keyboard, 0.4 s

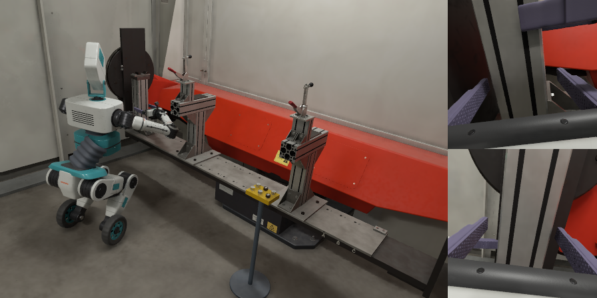R -587 822 2558, -75 0 66, 66 0 75, 128. L -624 914 2563, 52 -1 85, 85 0 -52, 128. Base. Camera 1043, 3 41 91, 100 -7 0

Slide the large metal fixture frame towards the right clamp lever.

R> a24 w27 e5 L> d7 w3 q14
